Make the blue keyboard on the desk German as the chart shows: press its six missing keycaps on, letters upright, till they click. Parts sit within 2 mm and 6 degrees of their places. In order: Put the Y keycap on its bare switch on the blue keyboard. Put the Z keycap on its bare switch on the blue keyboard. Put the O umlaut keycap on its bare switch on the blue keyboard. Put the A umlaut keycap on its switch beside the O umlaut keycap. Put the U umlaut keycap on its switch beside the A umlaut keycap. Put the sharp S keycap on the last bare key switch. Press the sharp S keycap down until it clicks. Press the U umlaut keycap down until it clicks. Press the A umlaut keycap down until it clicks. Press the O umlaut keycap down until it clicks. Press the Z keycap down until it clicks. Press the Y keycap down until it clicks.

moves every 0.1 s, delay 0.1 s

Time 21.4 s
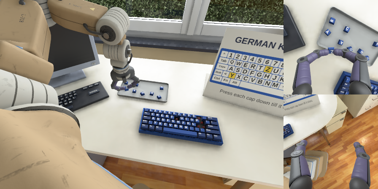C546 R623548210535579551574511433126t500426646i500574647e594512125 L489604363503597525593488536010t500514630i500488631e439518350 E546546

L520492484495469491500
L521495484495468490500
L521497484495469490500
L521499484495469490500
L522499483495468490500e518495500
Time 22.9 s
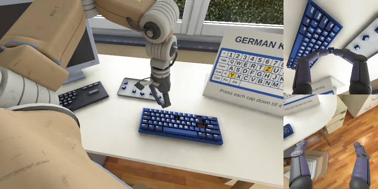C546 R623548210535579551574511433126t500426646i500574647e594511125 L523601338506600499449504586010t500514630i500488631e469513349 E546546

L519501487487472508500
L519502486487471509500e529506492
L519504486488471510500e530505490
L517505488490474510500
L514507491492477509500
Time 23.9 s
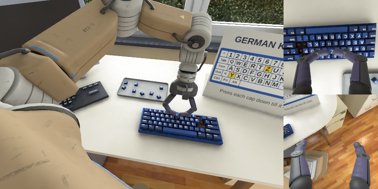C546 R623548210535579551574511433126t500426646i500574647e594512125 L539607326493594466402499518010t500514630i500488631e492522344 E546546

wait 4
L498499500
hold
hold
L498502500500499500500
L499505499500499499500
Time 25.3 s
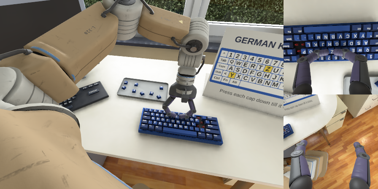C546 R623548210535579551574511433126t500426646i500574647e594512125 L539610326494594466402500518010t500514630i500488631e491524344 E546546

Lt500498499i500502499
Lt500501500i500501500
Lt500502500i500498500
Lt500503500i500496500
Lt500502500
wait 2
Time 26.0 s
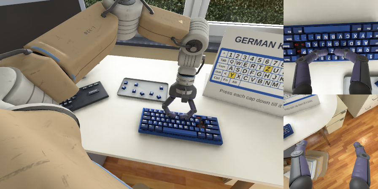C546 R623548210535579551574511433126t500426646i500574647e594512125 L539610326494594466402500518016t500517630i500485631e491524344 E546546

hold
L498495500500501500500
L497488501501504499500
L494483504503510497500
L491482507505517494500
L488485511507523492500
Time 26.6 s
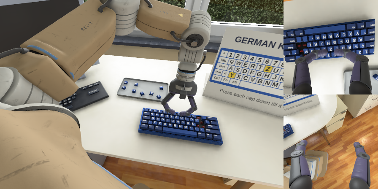C546 R623548210535579551574511433126t500426646i500574647e594512125 L537604328494596471405504532016t500517630i500484631e489519344 E546546

L486489513509526492500e486482501
L484493515511528492500e484482501
L483495516512528492500
L482497517512529493500
L482499517512529494500
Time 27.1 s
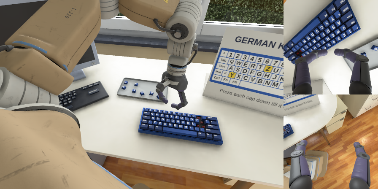C546 R623547210535579551574511433126t500426646i500574647e594512125 L529601337499600493435505576016t500517630i500484631e479511346 E546546

L483499517511529496500
L482499518510530498500
L482498518509531500500e487493500
L482499518508531503500e490493499
L483499518506531505500e493495499
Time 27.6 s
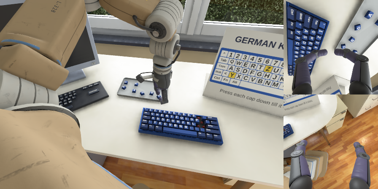C546 R623547210535579551574511433126t500426646i500574647e594511125 L521601347503600509486491599016t500517630i500484631e470507347 E546546

L482499519505531507500e495496499
L482499519504530509500e498498500
L483499518503530510500e500503502
L483501518503530511500e503504501
L483503518503530512500
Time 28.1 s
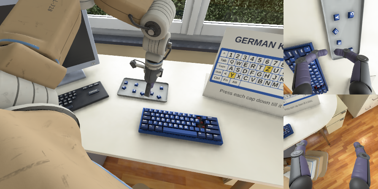C546 R623548210535579551574511433126t500426646i500574647e594512125 L512601358494598516542488590016t500517630i500484631e468507347 E546546

L484506517503530513500
L486509515504529512500
L488513512504528511500
L492515507503524510500
L496514503502517507500
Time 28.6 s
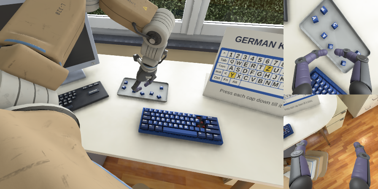C546 R623547210535579551574511433126t500426646i500574647e594511125 L505606365485595527581496559016t500517630i500484631e471508347 E546546

L497512501501511504500
L498508500501506502500
hold
hold
hold
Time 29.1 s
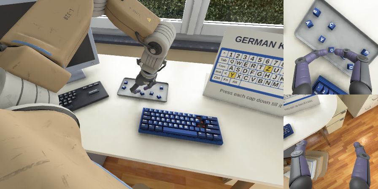C546 R623547210535579551574511433126t500426646i500574647e594511125 L505611366483594531588500547016t500517630i500484631e475511347 E546546

L499504500500501499500e498509504
L499509500e497513506
L499509500e499511504
L499506500e500509503
hold
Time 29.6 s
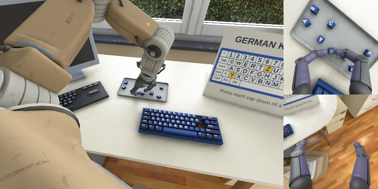C546 R623547210535579551574511433126t500426646i500574647e594511125 L505615366484594531589500546016t500517630i500484631e474515349 E546546

hold
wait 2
Lt500494500i500505500
hold
Lt500494500i500505500
Lt500500499i500501499
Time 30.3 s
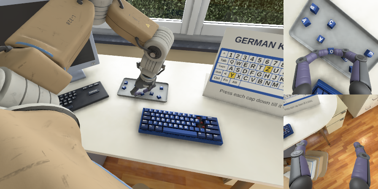C546 R623548210535579551574511433126t500426646i500574647e594512125 L505615366485594531589500546010t500513631i500487631e474516349 E546546

Lt500499498i500505497
Lt500498498
L500494499499499499500
L501486498499496498500
L502479497499490496500
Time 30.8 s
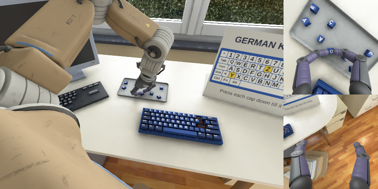C546 R623548210535579551574511433126t500426646i500574647e594512125 L505614366485594530588499547010t500513630i500487631e473515349 E546546

L505476494498482493500t500497498
L510477490497476490500
L516480485497473487500
L520485481497472485500
L521490479497471484500
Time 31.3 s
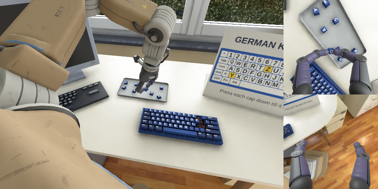C546 R623548210535579551574511433126t500426646i500574647e594512125 L511603360492597521562488577010t500513630i500487631e469511349 E546546

L522495478497471485500
L522498478496471485500e502502500
L523499478496470486500
L523498477495470487500
L525499477494469489500
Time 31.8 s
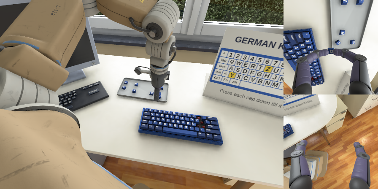C546 R623548210535579551574511433126t500426646i500574647e594512125 L524601348509598516509483598010t500513630i500487631e470512349 E546546

L525499477492468492500
L525499477490469496500
L524499477489469499500
L523499479487470503500
L523499479486471505500e532500486
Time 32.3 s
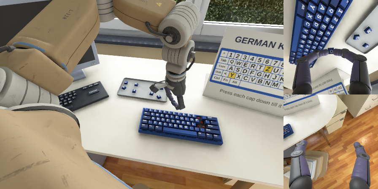C546 R623548210535579551574511433126t500426646i500574647e594512125 L538601336510599506452500588010t500513630i500487631e484515346 E546546

L523499480486472507500e532498483
L523499481485472509500e535504481
L522501481485472510500e534509481
L522502481486472511500e535512478
L520505483488474510500e531514479
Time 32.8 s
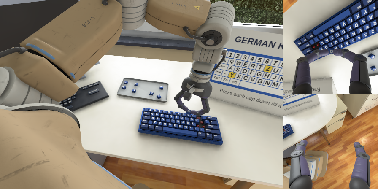C546 R623548210535579551574511433126t500426646i500574647e594512125 L549602325498599484417507555010t500513630i500487631e498516338 E546546

L516507486491478508500
L511509490494483505500
L506511494497489503500
L502508497499494501500
L500503498
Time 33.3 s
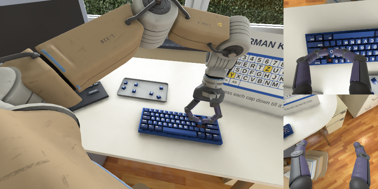C546 R622548210535579551574511433126t500426646i500574647e593511125 L558607318493594467402500519010t500513630i500487631e509524330 E546546

L498500499
hold
hold
L499502500499500500500
L499506500
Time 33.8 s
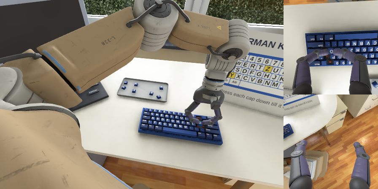C546 R623548210535579551574511433126t500426646i500574647e593512125 L558607318494594467402500518010t500513630i500487631e509525330 E546546

L498506500
L497504500
hold
hold
hold
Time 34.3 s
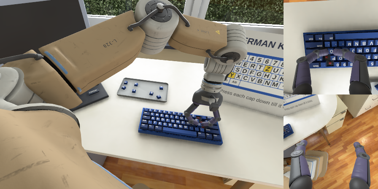C546 R623548210535579551574511433126t500426646i500574647e593512125 L558610318494594466402500518010t500513630i500487631e510527330 E546546

Lt500499499i500502499
Lt500499500i500501500
Lt500502500i500498500
Lt500503500i500497500
hold
Lt500502500
Li500499500
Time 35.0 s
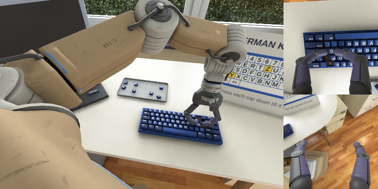C546 R623548210535579551574511433126t500426646i500574647e593512125 L558610318494594466402500518016t500516630i500484631e510527330 E546546

hold
L497495501500501500500
L494486503
L485481509503502498500e483482513
L473480518507504495500e466477525
L461484525512505492500e451478532
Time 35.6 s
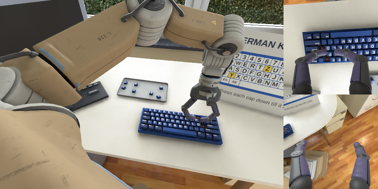C546 R622548210534579551574511433126t500426646i500574647e593511125 L552604322496596471402502521016t500517630i500484631e501520336 E546546

L454490530516506490500e441482532
L451494532519507489500e439486526
L451497532519507491500
L450498533518507494500
L451499533514507497500
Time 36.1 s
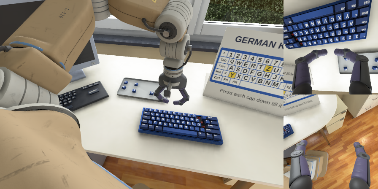C546 R623547210534579551574511433126t500426646i500574647e594512125 L530601339511599500406510534016t500517630i500484631e476513348 E546546

L453500534508507501500
L453500535503507505500e462502502
L453499535499508507500
L452499536495508508500
L454502535494507508500
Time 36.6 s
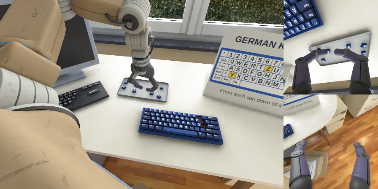C546 R623547210535579551574511433126t500426646i500574647e594511125 L505601358508599507412503547016t500517630i500484631e451515351 E546546

L454505535494507506500
L458510531496507504500e486505499
L467516524499506503500e490507500
L478519516501505502500e495512502
L489518507502503501500
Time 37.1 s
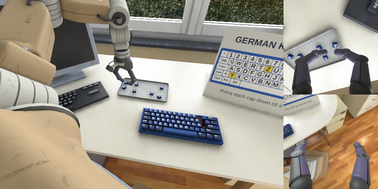C546 R623547210535579551574511433126t500426646i500574647e594512125 L484607374500600498418501557016t500517630i500484631e441520351 E546546

L496512502
hold
hold
hold
hold
hold
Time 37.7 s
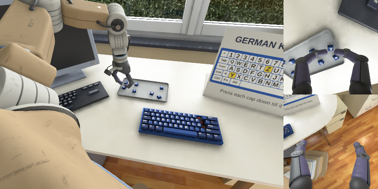C546 R623547210535579551574511433126t500426646i500574647e594512125 L482612376499600500419499559016t500517630i500484631e439523351 E546546

L501499499
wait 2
L500498499
hold
L500499499
L499504500500499499500
L499508500500498499500
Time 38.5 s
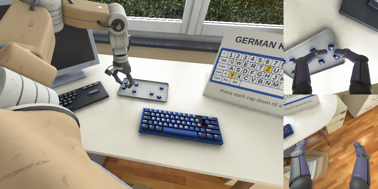C546 R623547210535579551574511433126t500426646i500574647e594512125 L483612375499600500419499559016t500517630i500484631e440523351 E546546

L500508500
L500505499
hold
hold
hold
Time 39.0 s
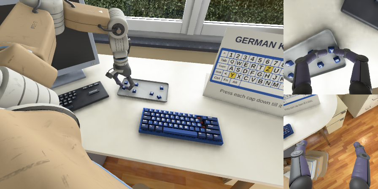C546 R623547210535579551574511433126t500426646i500574647e594512125 L483615376500600500418500558016t500516630i500484631e440525352 E546546

hold
hold
L499500500
hold
L499499499
hold
Lt500501501
Lt500495501i500506500
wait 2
Lt500501499i500502498
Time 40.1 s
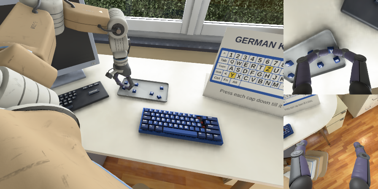C546 R623547210535579551574511433126t500426646i500574647e594512125 L483615376500600500418500558010t500513631i500487632e440525352 E546546

Lt500499498i500505496
hold
L499498499t500497499i500504498
L500490498
L503481497500499500500
L511473491501497499500
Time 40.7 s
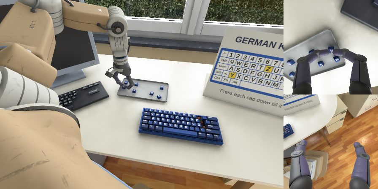C546 R623547210535579551574511433126t500426646i500574647e594511125 L484612375500600500418500557009t500513630i500488630e440523351 E546546

L521471483503496499500
L532475475505494498500
L539483470506494496500
L542491468506494494500e524489501
L543496467506493493500e529490501
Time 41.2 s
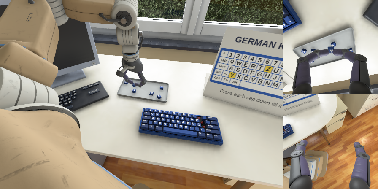C546 R623548210535579551574511433126t500426646i500574647e594511125 L499602364504600509413499550009t500513630i500488630e444519351 E546546

L543498466504493493500e533493501
L543499467502494493500e537494499
L544499467499494493500
L543498468497494495500
L544498468495494498500
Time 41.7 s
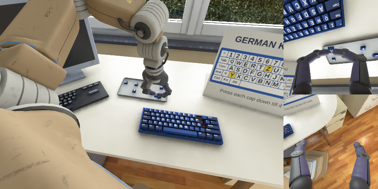C546 R623547210535579551574511433126t500426646i500574647e594511125 L525601345514598514408508538009t500513630i500488630e467514350 E546546

L544499468493494501500
L545499468492493504500e554498481
L545499468492493506500
L544500468494494506500
L541503469495494506500
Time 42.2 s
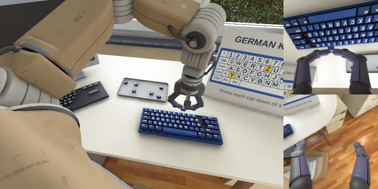C546 R623548210535579551574511433126t500426646i500574647e594511125 L549601327505600503403504525009t500513630i500488630e496514338 E546546

L536506474497495504500e544504464
L528509480499496502500e532503469
L518511487500497500500
L508511493
L502506498500499499500
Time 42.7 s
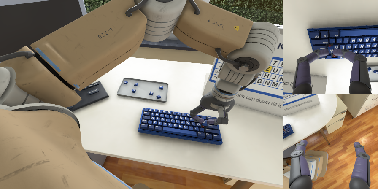C546 R622548210535579551574511433126t500426646i500574647e593511125 L562607318500600500402500518009t500513630i500488630e511518325 E546546

Lt500497497i500503499
L499499500
hold
hold
L498502501
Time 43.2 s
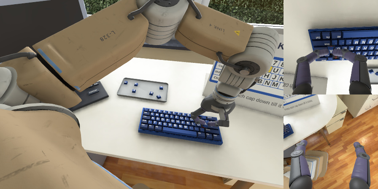C546 R622548210535579551574511433126t500426646i500574647e593511125 L563608317500600500402500518009t500513629i500487631e512518325 E546546

L499505501
L499505500
L499503500
L498501500
Lt500498500i500505498
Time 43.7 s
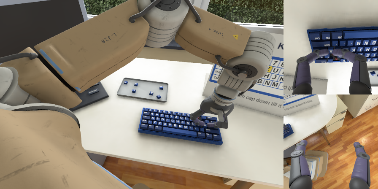C546 R622548210535579551574511433126t500426646i500574647e593511125 L563610318500600500402500518009t500513629i500487631e512520325 E546546

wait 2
Lt500499500i500503498
Lt500501502i500500501
Lt500497501i500503501
Lt500496501
Lt500495500i500504500
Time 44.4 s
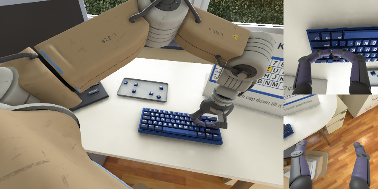C546 R622548210535579551574511433126t500426646i500574647e593511125 L563610318500600500402500518002t500511630i500492630e512520325 E546546

Lt500501500i500497500
L498494501500502500500t500509500i500490500
L497487502500505499500
L495484503501512498500
L493486504501520498500
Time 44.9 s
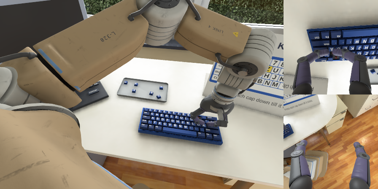C546 R622548210535579551574511433126t500426646i500574647e593511125 L562607318501600500403501523013t500516630i500486631e510517326 E546546

L491489507502527498500
L490490510503531497500
L488491511503532496500
L487493511504532496500e483487510
L487495512505532497500e483487508
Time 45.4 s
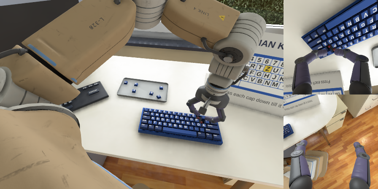C546 R623548210535579551574511433126t500426646i500574647e593511125 L558602323507600503428503569016t500517630i500484631e502510332 E546546

L486497513506532497500e483489508
L486498513506533497500
L487498513507533498500
L487499513508532498500
L486499512508532499500
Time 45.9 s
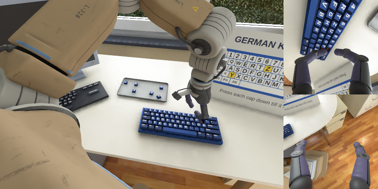C546 R623548210535579551574511433126t500426646i500574647e594511125 L553601329515599507475497597016t500517630i500484631e494505335 E546546

L487498512508532500500e485500509
L487499513508532501500e486501509
L487499513509532501500e486504510
L487499512509532502500e486504509
L487500512508531503500e487504508
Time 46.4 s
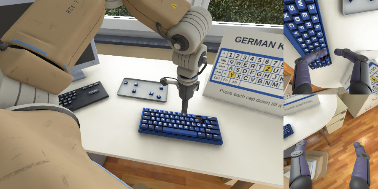C546 R623548210535579551574511433126t500426646i500574647e594512125 L546601337521597512539481590016t500517630i500484631e484505341 E546546

L487499513508532503500e485505509
L487499513508532504500e487504507
L487499512509532504500e486506508
L487498512508532504500e485506508
L487499513508532504500e485505507
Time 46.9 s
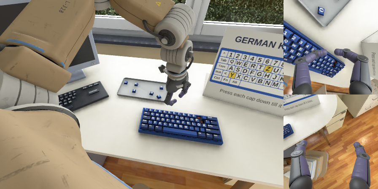C546 R623548210535579551574511433126t500426646i500574647e594512125 L540601343522597513580474554016t500517630i500484631e478507345 E546546

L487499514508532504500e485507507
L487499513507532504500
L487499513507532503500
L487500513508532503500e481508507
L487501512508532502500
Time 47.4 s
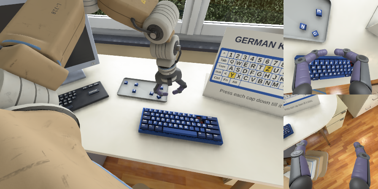C546 R623548210535579551574511433126t500426646i500574647e594512125 L533601351524596513597477490016t500517630i500484631e467511349 E546546

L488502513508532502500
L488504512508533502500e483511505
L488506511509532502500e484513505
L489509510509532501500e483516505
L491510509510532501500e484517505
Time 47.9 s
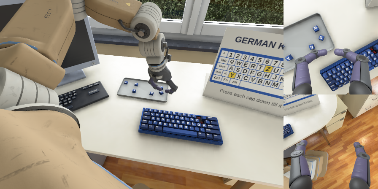C546 R623548210535579551574511433126t500426646i500574647e594512125 L527604358528595512574487434016t500517630i500484631e457517352 E546546

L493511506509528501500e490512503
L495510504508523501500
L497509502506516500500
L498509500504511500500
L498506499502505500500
